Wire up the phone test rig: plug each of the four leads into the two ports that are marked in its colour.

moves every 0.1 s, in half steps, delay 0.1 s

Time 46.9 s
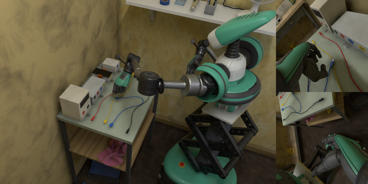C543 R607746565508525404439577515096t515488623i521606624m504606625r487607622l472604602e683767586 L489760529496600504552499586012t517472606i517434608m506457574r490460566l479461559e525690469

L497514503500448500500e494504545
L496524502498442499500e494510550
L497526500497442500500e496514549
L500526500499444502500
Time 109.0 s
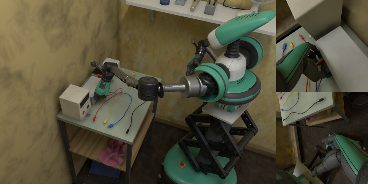C543 R607746565508525404439577515096t515488623i521606624m504606625r487607622l472604602e683767586 L459768528493592540539466586011t517472607i517435608m507457570r490459561l478459554e525696467

L506482500i500497499r500500502l501502503
L510466501t500502500m499500502l501501503
L519456503502504501500i500499500r500500502
L535458514500510503500r500500502
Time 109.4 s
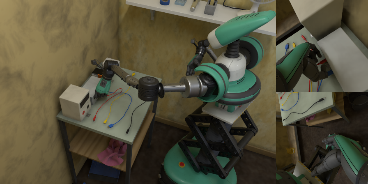C543 R607747565508525404439577515096t515488623i521606624m504606625r487607622l472604602e683767586 L461764529493592540539466585014t517474606i517432607m506457574r490459563l479461558e525695465

L553468527499518504500l500500501
L572480542499526507500
L581490553498532509500r500501501
L577496564499540510500e501490498
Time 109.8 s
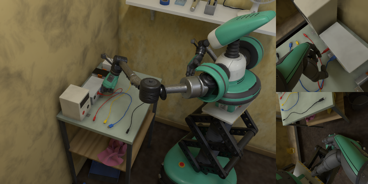C543 R607747565508525404439577515096t515488623i521606624m504606625r487607622l472604602e683767586 L473758535495591540552468579015t517474606i517432607m506457574r490459565l479461559e527693461

L568500575498548512500
L560504584498554514500
L555510588498556514500
L550508589498558514500
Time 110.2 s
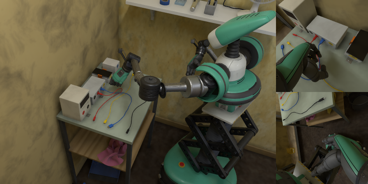C543 R607747565508525404439577515096t515488623i521606624m504606625r487607622l472604602e683767586 L487758550501592540579475556015t517474606i517432607m506457574r490460566l479461559e526692463

L550506589497558516500
L552508591499558517500
L552508591499558517500e494494545
L550510589500558516500
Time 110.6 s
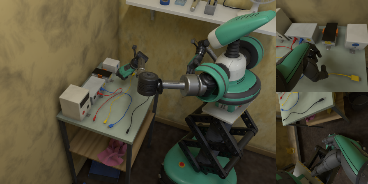C543 R607747565508525404439577515096t515488623i521606624m504606625r487607622l472604602e683767586 L498760569506593537597486520015t517474606i517432607m506457574r490460566l479461559e524693471

L546512585498558514500
L537522571498552514500
L527530554500544513500
L516532531501532508500
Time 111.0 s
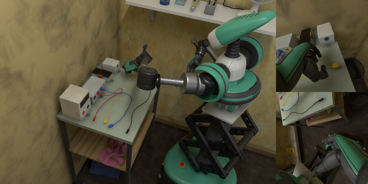C543 R607747565508525404439577515096t515488623i521606624m504606625r487607622l472604602e683767586 L507764584510594532598496481015t517474606i517432607m506457574r490460566l479461559e524692481

L506526515500520506500
L502514504
hold
L500500500500500500500
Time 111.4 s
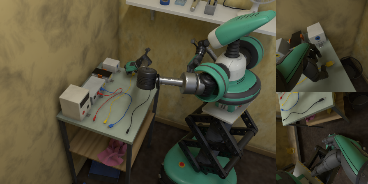C543 R607747565508525404439577515096t515488623i521606624m504606625r487607622l472604602e683767586 L509768588511594531595499469015t517474606i517432607m506457574r490460566l479461559e524695484

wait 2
L500510500
L502520504500502500500
L505534507500504500500
L505538509500504500500
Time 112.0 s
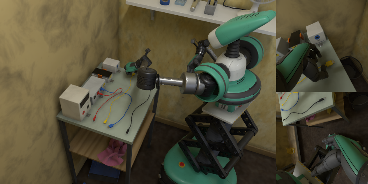C543 R607746565508525404439577515096t515488623i521606624m504606625r487607622l472604602e683767586 L509770588511594531595499469015t517474606i517432607m506457574r490460566l479461559e524696484

L506538508
L504528508500502500500
L503520505
L502512504
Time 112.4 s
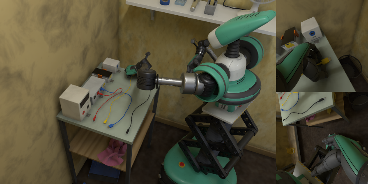C543 R607747565508525404439577515096t515488623i521606624m504606625r487607622l472604602e683767586 L510778590512594531594499466015t517474606i517432607m506457574r490460566l479461559e524699487

L500506503
hold
hold
L500506500t500498501i500502501
Lt500496501i500505501
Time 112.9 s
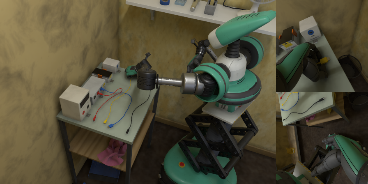C543 R607746565508525404438577515096t515488623i521606624m504606625r487607622l472604602e683767586 L510779590512594531594499466015t517474606i517432607m506457574r490460566l479461559e524700488

Li500505500
Lt500496500i500505500
Li501505500
Li501505500
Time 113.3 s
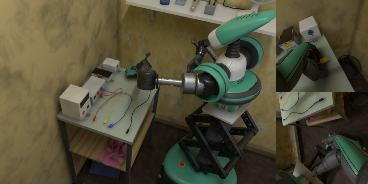C543 R607746565508525404438577515096t515488623i521606624m504606625r487607622l472604602e683767586 L510779590512594531594499466010t517471606i518436608m506457574r490460566l479461559e524700488

Lt500497500i500505500
Lt500497500i500505500
Lt500498501i500503500
Lt500499500i500502499m500500499
Lt501497498i501504497m501500497r500500497l501499498
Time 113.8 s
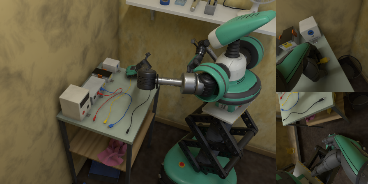C543 R607746565508525404439577515096t515488623i521606624m504606625r487607622l472604602e683767586 L510779591512594531594499466006t517470606i518440608m506457574r490460566l479461559e524700488

hold
Lt500497499i501505498m500500497r500500497l501500497
Lm500500497r500500497l500500497
hold
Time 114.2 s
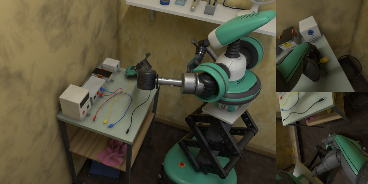C543 R607746565508525404439577515096t515488623i521606624m504606625r487607622l472604602e683767586 L510779590512594531594499466005t518468606i518440607m507457571r490460563l479461557e524700488

Lt499496499i501507498m500500497r500500497l500500498e500494503
L500502500t500493497i502510496m500500497r500499498l500499498
L500498500t500491496i502511495m500500497r500499498l500499498
L500492500t500490495i502512494m500500497r499499498l500499498
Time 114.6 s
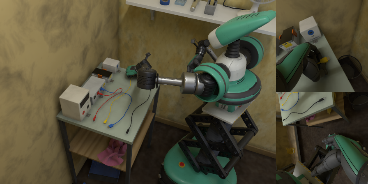C543 R607746565508525404438577515096t515488623i521606624m504606625r487607622l472604602e683767586 L510779590512594531594499466004t518468606i518440608m506457568r491460560l479461554e524699489

L500482500r499499498l500499498
L501476498500496500500t500493496i501509495m500499498
L498476496500488500500t499496498i501507497m500499498r500499498
L492476494500474500500l500499499
